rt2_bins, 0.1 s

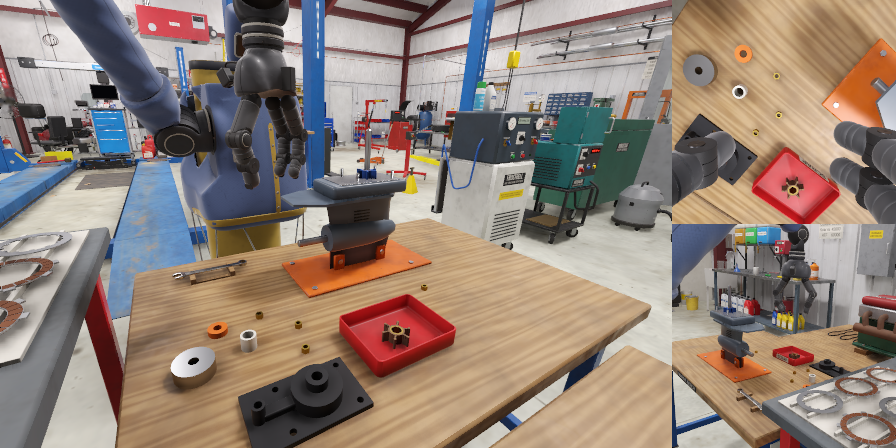R 710 -145 295, -1 0 -100, -58 82 1, 74, tips 0 -49 177, 15 47 178, -15 47 178. Camera 1212 -310 384, -81 48 -33, 50 87 2

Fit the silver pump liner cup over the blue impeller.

0 133 114 117 128 130 130 133 128 128 128 128 128 128 128 128 128
